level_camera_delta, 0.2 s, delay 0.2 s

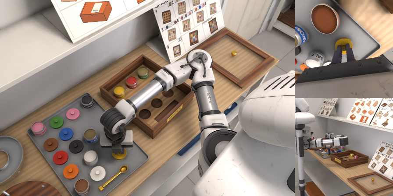R -102 940 414, 0 100 -1, 100 0 4, 15. Base. Camera 967, 1 82 58, 100 -1 0

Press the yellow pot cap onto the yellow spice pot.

R498441534500500500485 B500500500
